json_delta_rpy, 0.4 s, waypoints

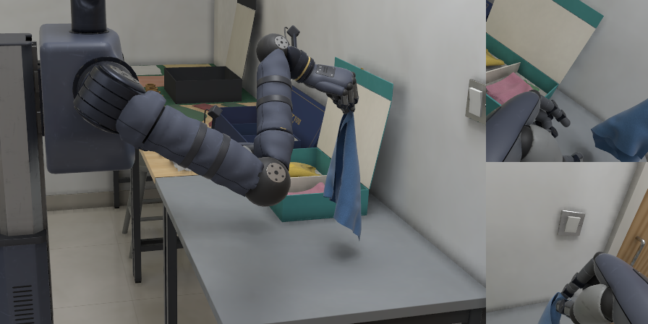R 606 -63 1165, 47 24 -85, 79 -55 27, 0, tips 15 40 125, 17 53 126, 6 45 63, -10 43 56, -22 42 51. L 485 78 976, 59 -70 -40, -76 -65 0, 25, tips 15 -20 124, 15 -74 126, 7 -44 74, -10 -40 66, -21 -39 59. Base. Camera -38 -1567 1556, 25 92 -31, 97 -25 2

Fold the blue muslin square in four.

{"right": {"position": {"x": -5.0, "y": 0.6, "z": 0.9}, "rotation": {"roll": -2.4, "pitch": -0.4, "yaw": 8.6}, "thumb": {"thumb_x": 2.1, "thumb_y": 17.0, "thumb_z": -6.4}, "index": {"index_x": 2.7, "index_y": -16.1, "index_z": -6.2}, "middle": {"middle_x": 0.0, "middle_y": 0.0, "middle_z": -0.1}, "ring": {"ring_x": -0.2, "ring_y": 0.3, "ring_z": -0.2}, "little": {"little_x": 0.4, "little_y": 0.0, "little_z": 0.0}}, "left": {"position": {"x": 2.7, "y": 3.1, "z": -0.2}, "rotation": {"roll": -0.2, "pitch": -0.5, "yaw": -3.5}, "thumb": {"thumb_x": 0.2, "thumb_y": -0.6, "thumb_z": 0.0}, "index": {"index_x": 0.0, "index_y": -0.1, "index_z": 0.0}, "middle": {"middle_x": 0.0, "middle_y": 0.0, "middle_z": -0.4}, "ring": {"ring_x": 0.0, "ring_y": 0.0, "ring_z": -0.2}, "little": {"little_x": 0.5, "little_y": -0.3, "little_z": -0.7}}}
